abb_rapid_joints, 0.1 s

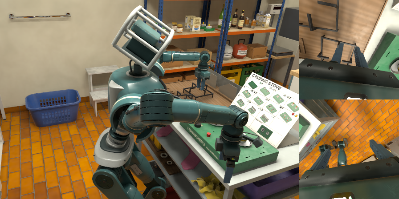R joints -23 130 23 115 -58 71 -144, 389 -304 1036, 0 0 -100, 0 -100 0, 110. L joints 74 91 -70 90 90 -94 29, 364 561 962, 0 0 -100, 50 -87 0, 32. Torso joints 373. Base. Camera 180 -1059 1662, -8 89 -45, 99 11 4
T_ROB_R: MoveAbsJ [-22.8,130.4,23.3,115.4,-57.5,71.0,-143.8], vmax, fine, tool0;
T_ROB_R: g_MoveTo 110.0;
T_ROB_L: MoveAbsJ [74.1,90.9,-70.4,90.3,90.5,-93.7,29.3], vmax, fine, tool0;
T_ROB_L: g_MoveTo 32.1;
Set_torso [372.9];
Set_base [0.0,0.0,0.0];

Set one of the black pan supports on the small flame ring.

T_ROB_L: MoveAbsJ [73.2,91.3,-69.6,80.5,89.5,-93.5,21.0], vmax, fine, tool0;
